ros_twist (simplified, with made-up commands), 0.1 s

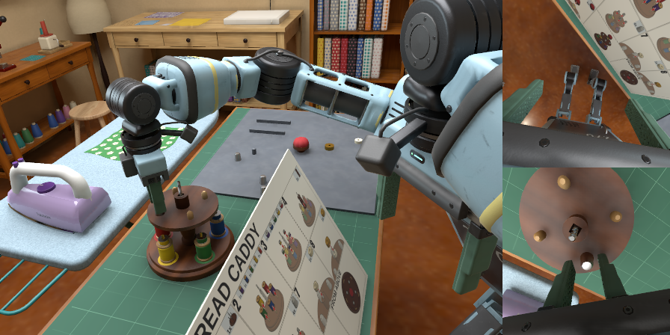R 610 -366 147, 0 0 -100, -11 99 0, 32. L 362 53 299, 0 0 -100, 0 -100 0, 110. Base. Camera 618 301 592, -25 -82 -52, -94 33 -7

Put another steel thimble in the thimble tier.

right_twist: {linear: {x: -0.035, y: -0.076, z: 0.073}, angular: {x: 0.00, y: 0.00, z: 0.00}}
right_gripper: {position: 0.032}
left_twist: {linear: {x: 0.000, y: 0.000, z: 0.000}, angular: {x: 0.00, y: 0.00, z: 0.00}}
left_gripper: {position: 0.110}
cmd_vel: {linear: {x: 0.000, y: 0.000}, angular: {z: 0.00}}
